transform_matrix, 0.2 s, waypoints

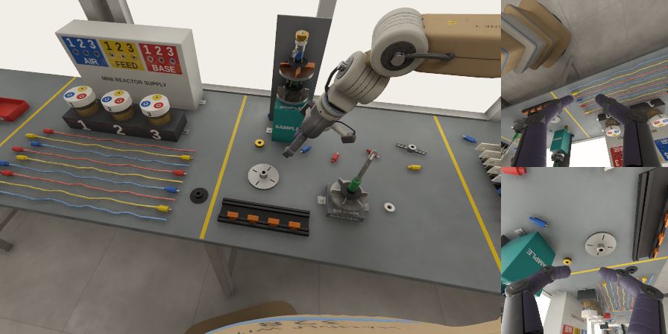R 474 -219 121, 29 30 -91, -71 70 0, 38, tips 0 -27 130, 0 27 131. L 337 309 269, 18 -18 -97, 71 70 0, 33, tips 0 25 146, 0 -25 147. Base. Head -14 52. Camera 93 -18 567, 60 -15 -79, -24 -97 0
right matrix: -0.637 -0.715 0.289 0.474 -0.650 0.699 0.298 -0.219 -0.415 0.002 -0.910 0.121; gripper: 0.038; thumb: 0.000 -0.027 0.130; index: 0.000 0.027 0.131
left matrix: -0.680 0.710 0.183 0.337 0.686 0.704 -0.183 0.309 -0.259 0.001 -0.966 0.269; gripper: 0.033; thumb: 0.000 0.025 0.146; index: 0.000 -0.025 0.147
base: 0.000 0.000 0.000
head: -0.245 0.906

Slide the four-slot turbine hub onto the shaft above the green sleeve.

right matrix: -0.672 -0.670 0.316 0.471 -0.607 0.743 0.284 -0.176 -0.425 -0.001 -0.905 0.078; thumb: 0.000 -0.028 0.131; index: 0.000 0.028 0.131
left gripper: 0.034
head: -0.246 0.903
